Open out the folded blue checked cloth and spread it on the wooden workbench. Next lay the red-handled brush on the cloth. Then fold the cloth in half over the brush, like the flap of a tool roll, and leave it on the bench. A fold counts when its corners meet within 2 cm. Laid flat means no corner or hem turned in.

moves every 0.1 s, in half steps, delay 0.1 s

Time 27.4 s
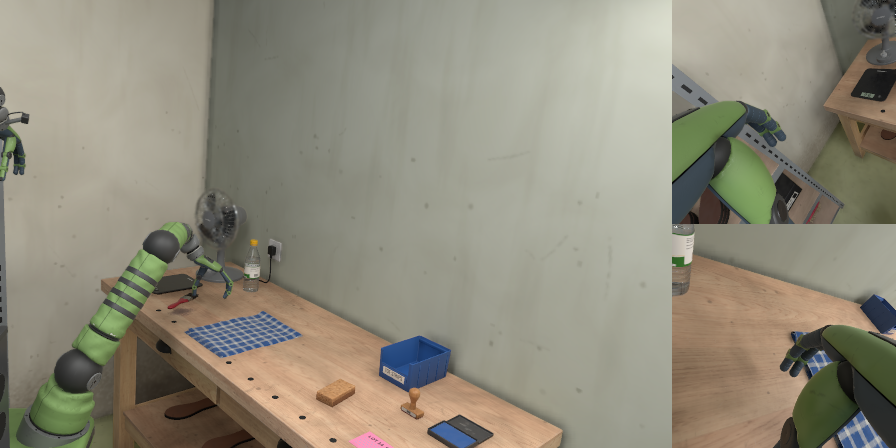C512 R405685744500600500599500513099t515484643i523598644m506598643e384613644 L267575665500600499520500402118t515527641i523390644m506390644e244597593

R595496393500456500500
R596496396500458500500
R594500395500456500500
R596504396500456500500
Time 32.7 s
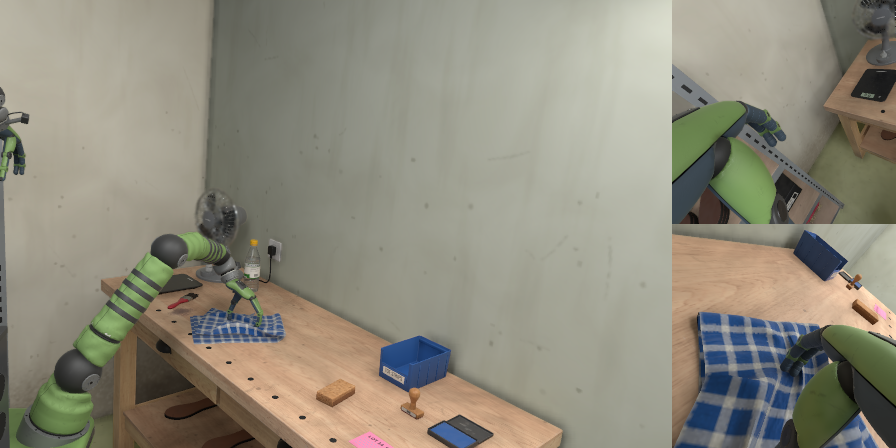C512 R437698723501600500586499449100t514484643i523598644m506599644e392618646 L267575665500600500520500402118t515527641i523390644m506390644e244597593

R488504523499546502500
R487504525499546502500i501500500
R488504523499542502500
R490502517502530501500
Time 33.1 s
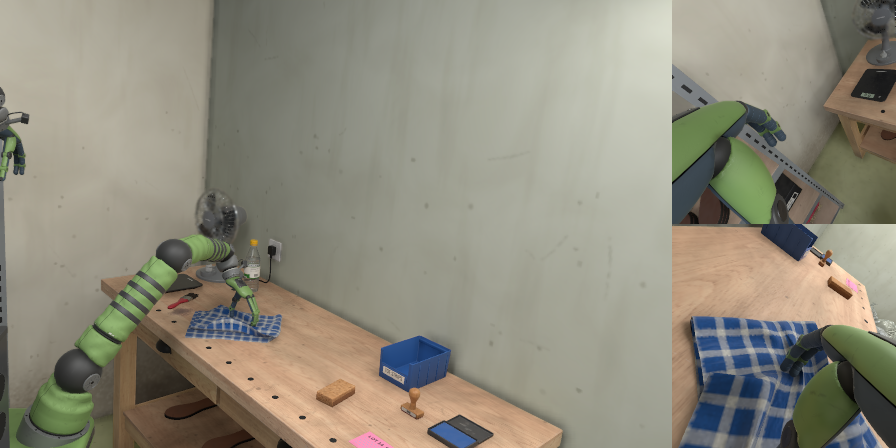C512 R435698727501600499570499429100t515484642i523598644m506598644e393625655 L267575665500600500520500402118t515527641i523390644m506390644e244597593

R494502508502518501500t501500501
R495502502m499497500
Rt501500501
hold
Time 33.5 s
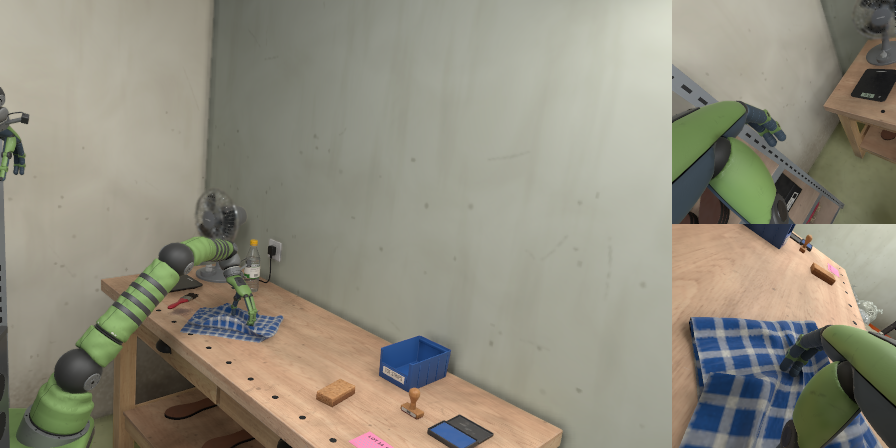C512 R435698729501600500563499422099t515484643i523598644m506598644e393626658 L267575665500600500520500402118t515527641i523390644m506390644e244597593

hold
Rm500499500
R495502496500494500500t501499499
R491502491500480500500i499500500
R487502485500470500500
R487500481499462502500
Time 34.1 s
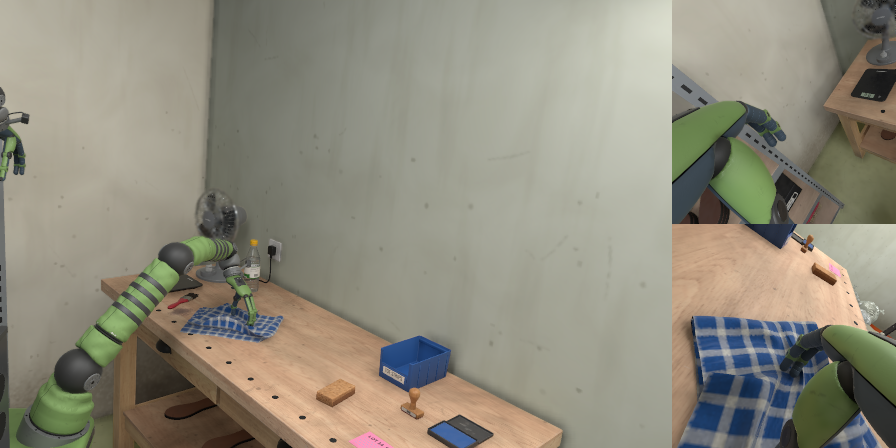C512 R434698729501600500567499426100t516483642i523598644m506597643e392624655 L267575665500600499520500402118t515527641i523390644m506390644e244597593

R485500480501460503500m500500501
R486500478499458502500m500501501
R486500478500460500500t499501500m500502501
R487502479500460500500m500503501
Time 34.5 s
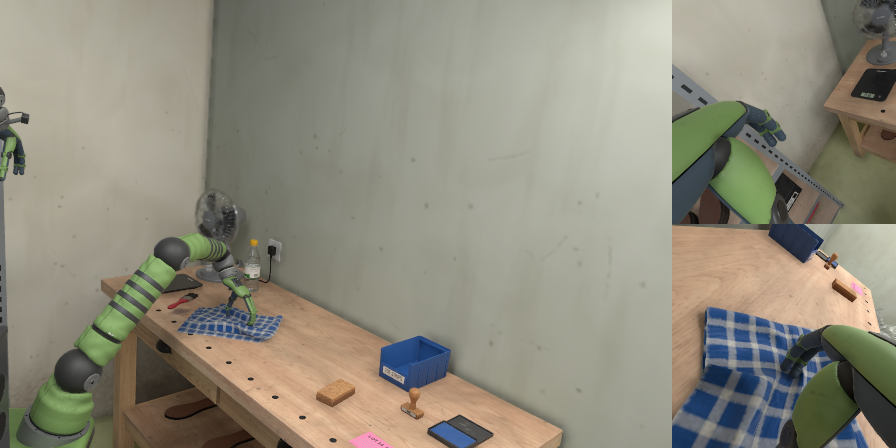C512 R432698726500600500582499442100t516483642i523599644m506596644e391618648 L267575665500600499520500402118t515527641i523390644m506390644e244597593

R487502479502460501500t499501501i501500500m500503501
R488502477501458503500t499501501m500504501
R486502476501458503500
R486502476499458502500t498501500
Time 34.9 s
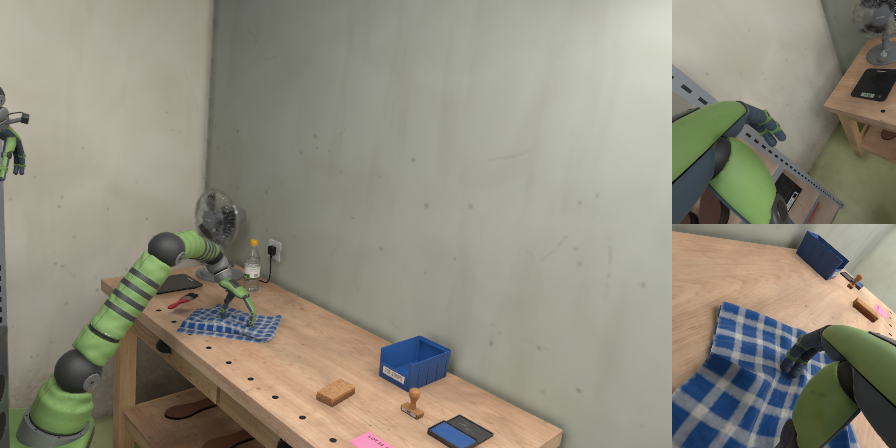C512 R430698723501600500592500462099t516483643i523599644m506597644e389613640 L267575665500600499520500402118t515527641i523390644m506390644e244597593

R486502478500460500500m500504500
R487502479500460500500
R488502482500466500500m500503500
Rt499499500
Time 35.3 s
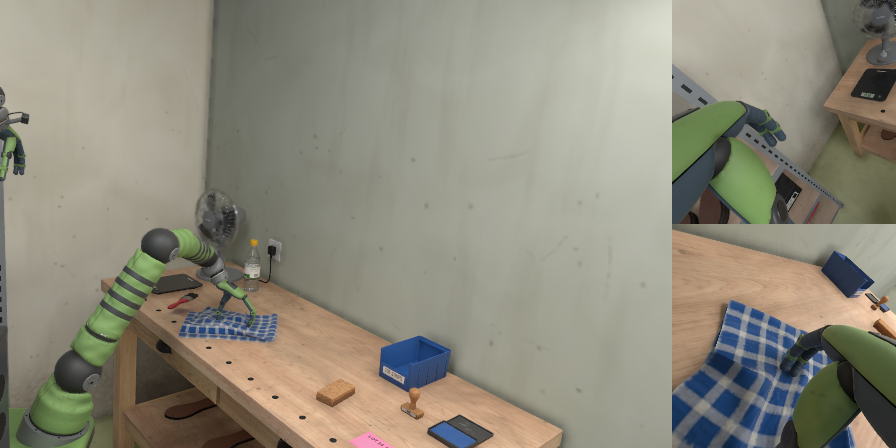C512 R428698720501600500599499484100t515484643i523599644m506599644e386609633 L267575665500600499520500402118t515527641i523390644m506390644e244597593

R495502491
Rm500501500
hold
Rt498498499
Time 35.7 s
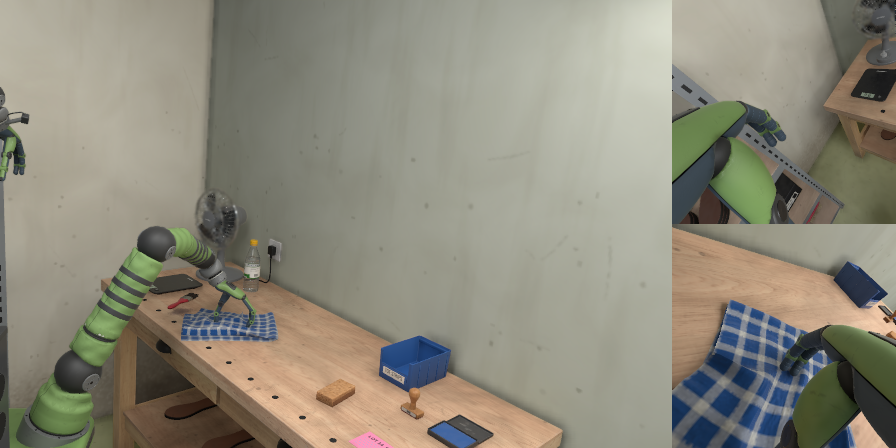C512 R428698719501600500600499490100t515484643i523599644m506600644e386608632 L267575665500600500520500402118t515527641i523390644m506390644e244597593

R497500497499496502500t498495499i500503500m500504500
R497488497500484500500t499488497i500509500m500511500
R497474497500468500500t500486496i500513500m500515500
R499462497500456500500t501491498i500511500m500513500
R499456497502452501500t501498500i500503500m500503500
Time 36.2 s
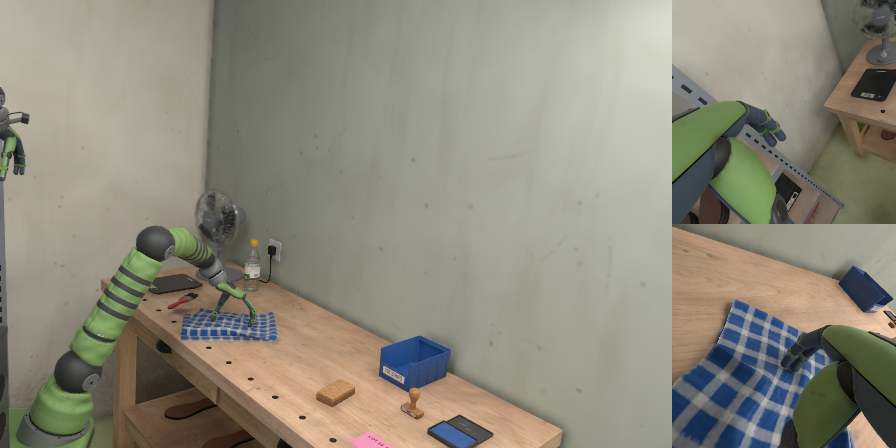C512 R428696719500600500600500501118t514471640i524610644m506613644e384607628 L267575665500600499520500402118t515527641i523390644m506390644e244597593

R503458497502450501500t501502501m500497500
R507462499502450501500m500495500
R514468498501450498500
R518476499501450498500
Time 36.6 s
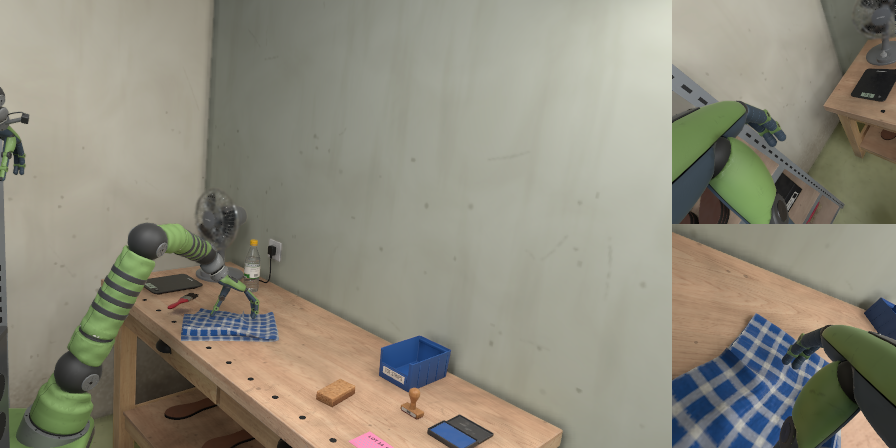C512 R428690719500600500596500529118t515472640i523611644m506611644e381604621 L267575665500600499520500402118t515527641i523390644m506390644e244597593

R527482499501450498500
R532488501502450501500
R538494499502452501500
R539498500502452501500
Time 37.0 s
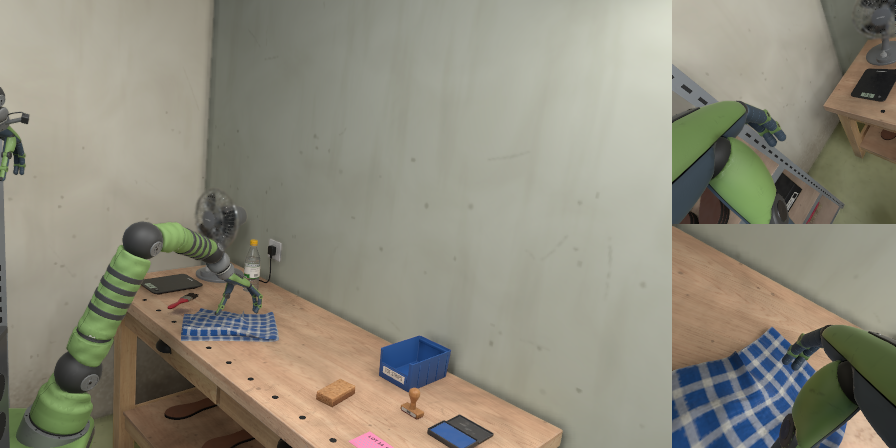C512 R433687719500600500584500554118t515472641i523611644m506611644e380603618 L267575665500600499520500402118t515527641i523390644m506390644e244597593

R539500500501450498500
R541500501501450498500
R544500500501450498500
R543500502503450499500
